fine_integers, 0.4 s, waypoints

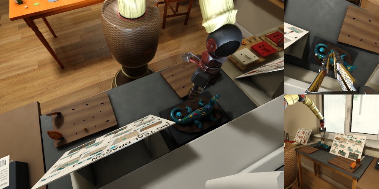R 658 -94 155, -1 -1 -100, -25 97 0, 10. Camera 806 -441 694, -43 27 -86, 56 83 -2
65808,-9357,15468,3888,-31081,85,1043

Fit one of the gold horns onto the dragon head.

71780,-328,15744,4032,-31126,-5,45
